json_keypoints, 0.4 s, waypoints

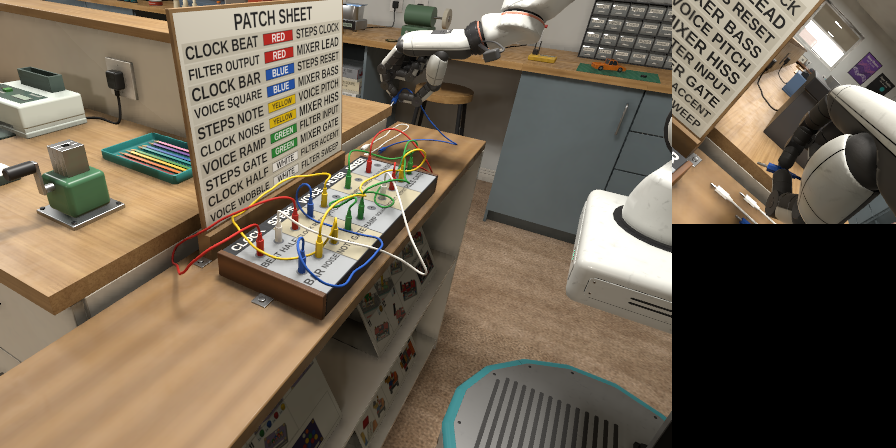R 618 -123 153, 40 -2 -91, 90 17 39, 0, tips 25 52 155, 26 77 157, 9 64 89, -14 61 79, -32 60 72. Base. Camera 245 830 421, 40 -76 -51, -87 -50 6
{"arm": {"points": [569.1, -120.5, 262.5, 608.6, -124.9, 148.8, 626.7, -121.4, 156.7], "thumb": [25.1, 52.4, 154.5], "index": [26.1, 77.0, 157.0], "middle": [9.5, 63.8, 89.0], "ring": [-14.1, 60.7, 79.4], "little": [-31.5, 59.6, 72.2]}, "base": [0.0, 0.0, 0.000]}

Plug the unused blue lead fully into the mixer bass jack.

{"arm": {"points": [557.7, -63.0, 274.0, 605.4, -91.5, 167.1, 622.8, -84.4, 174.9], "thumb": [25.7, 56.9, 152.5], "index": [26.9, 73.4, 155.0], "middle": [9.5, 63.8, 89.8], "ring": [-14.3, 61.3, 79.4], "little": [-31.0, 59.6, 72.2]}, "base": [0.0, 0.1, 0.000]}
